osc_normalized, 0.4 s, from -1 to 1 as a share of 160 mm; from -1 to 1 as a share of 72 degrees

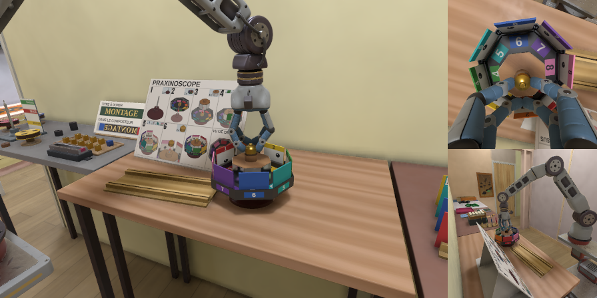R 795 -292 140, 0 0 -100, -40 91 0, 21, tips 19 -18 146, 18 19 146, -18 6 142, -18 -6 142. Base. Camera 228 -565 380, 79 49 -37, 51 -86 -5

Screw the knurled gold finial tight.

[-0.008, -0.092, -0.002, 0.000, -0.005, -0.685, 0.91, 0.000, -0.008, 0.007, 0.000, 0.017, 0.009, 0.000, 0.014, 0.011, 0.000, -0.017, 0.012, 0.000, 0.000, 0.000]
